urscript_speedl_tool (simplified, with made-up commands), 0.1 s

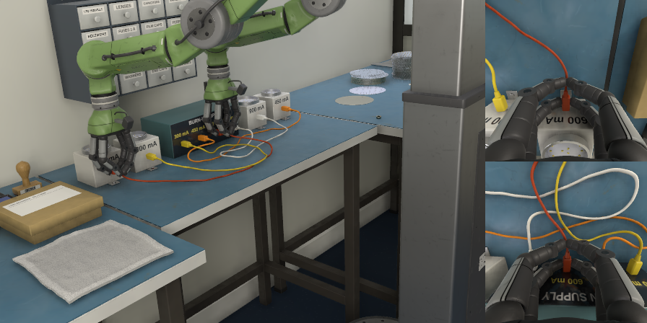R -82 446 1502, 1 100 -1, -63 0 -77, 0, tips 18 -6 145, 18 7 145, -18 14 146, -18 -12 145. L -325 446 1245, 3 100 -2, -72 0 -70, 0, tips 19 6 145, 18 -6 145, -18 -13 145, -18 13 146. Base. Camera 1248, -2 34 94, 100 7 0

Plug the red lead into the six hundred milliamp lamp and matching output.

right: speedl(in_tool([0.013, 0.004, 0.003, 0.00, 0.00, 0.00]), a=5)
right: rq_move(188)
right: set_thumb([0.001, -0.075, -0.004])
right: set_index([0.000, 0.027, -0.008])
right: set_middle([0.000, 0.023, -0.002])
right: set_ring([0.000, -0.024, -0.004])
left: speedl(in_tool([0.011, -0.003, 0.005, 0.00, 0.00, 0.00]), a=5)
left: rq_move(188)
left: set_thumb([0.001, 0.069, -0.003])
left: set_index([0.000, -0.037, -0.008])
left: set_middle([0.000, -0.019, -0.004])
left: set_ring([0.000, 0.018, -0.003])
set_base([0.000, 0.000, 0.00])
